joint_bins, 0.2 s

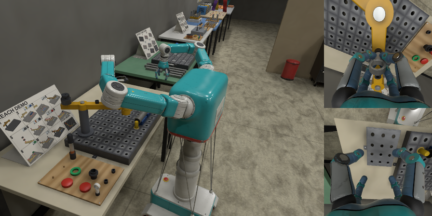R joints 84 83 -65 119 105 -92 -1, 394 -315 179, 0 1 -100, 54 84 1, 80, tips 0 -47 123, 47 0 123, 0 47 123, -47 0 123. L joints 100 73 -74 104 -68 95 -137, 441 270 241, 0 -5 -100, -98 19 -1, 9, tips 0 13 123, 13 0 123, 0 -9 123, -9 0 122. Torso joints 379. Base. Camera -276 1207 868, 34 -79 -50, -90 -43 7

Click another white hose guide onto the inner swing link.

128 128 128 128 128 128 128 162 128 128 128 128 128 128 128 128 128 128 128 128 129 128 129 127 129 129 128 0 128 128 128 128 128 128 128 127 129 128 128 129 128 128 128 128
